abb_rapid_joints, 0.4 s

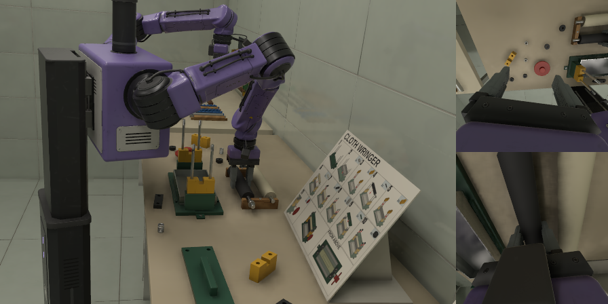R joints 117 8 43 106 -54 -52 16, 419 -36 28, 0 0 -100, 97 -26 0, 39. L joints 130 60 67 101 -27 -122 -130, 479 300 302, 0 0 -100, -51 -86 0, 89. Torso joints 756. Base. Camera -276 -1257 605, 44 84 -32, 90 -44 8
T_ROB_R: MoveAbsJ [117.2,8.4,43.0,106.3,-54.3,-52.1,15.9], vmax, fine, tool0;
T_ROB_R: g_MoveTo 39.0;
T_ROB_L: MoveAbsJ [129.8,60.3,67.3,101.4,-26.8,-122.3,-129.5], vmax, fine, tool0;
T_ROB_L: g_MoveTo 88.6;
Set_torso [756.1];
Set_base [0.0,0.0,0.0];

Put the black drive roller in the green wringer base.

T_ROB_R: MoveAbsJ [119.9,10.6,45.1,108.1,-51.8,-55.4,15.9], vmax, fine, tool0;
T_ROB_R: g_MoveTo 0.0;
T_ROB_L: MoveAbsJ [129.9,60.5,67.3,101.7,-26.9,-122.3,-129.4], vmax, fine, tool0;
Set_base [0.1,0.0,0.0];
